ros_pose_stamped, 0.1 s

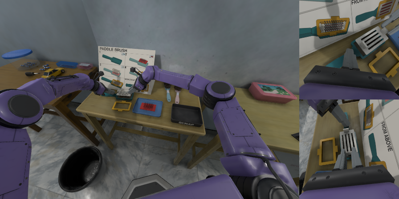R 661 1 60, 22 66 -72, 95 -32 1, 19. L 707 133 33, 32 -57 -75, -88 -48 -1, 0. Base. Head -12 46. Camera 124 -18 510, 68 -14 -72, -21 -98 0
right_pose: {position: {x: 0.6614, y: 0.0015, z: 0.0600}, orientation: {x: -0.751, y: -0.543, z: -0.307, w: 0.218}}
right_gripper: {position: 0.0188}
left_pose: {position: {x: 0.7066, y: 0.1326, z: 0.0328}, orientation: {x: 0.805, y: -0.478, z: 0.304, w: 0.174}}
left_gripper: {position: 0.0000}
base: {forward: 0.0000, left: 0.0000, turn_left: 0.000}
head: {pan: -0.210, tilt: 0.802}

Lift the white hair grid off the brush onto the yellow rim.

right_pose: {position: {x: 0.6477, y: 0.0069, z: 0.0778}, orientation: {x: -0.751, y: -0.543, z: -0.305, w: 0.219}}
right_gripper: {position: 0.0000}
left_pose: {position: {x: 0.7068, y: 0.1323, z: 0.0148}, orientation: {x: 0.809, y: -0.480, z: 0.292, w: 0.174}}
base: {forward: 0.0001, left: 0.0000, turn_left: 0.000}
